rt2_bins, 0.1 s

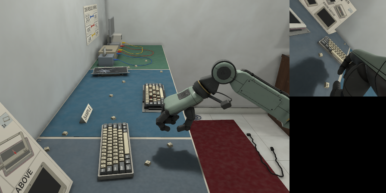R 530 -253 70, 6 -18 -98, 98 -18 9, 10, tips 22 36 129, 23 78 130, 8 53 90, -13 49 79. Base. Camera 814 379 505, -25 -88 -41, -96 27 0

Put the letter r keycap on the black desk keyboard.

0 125 128 128 124 117 145 231 128 128 128 128 128 128 128 128 128 128 128 128 128 128 128
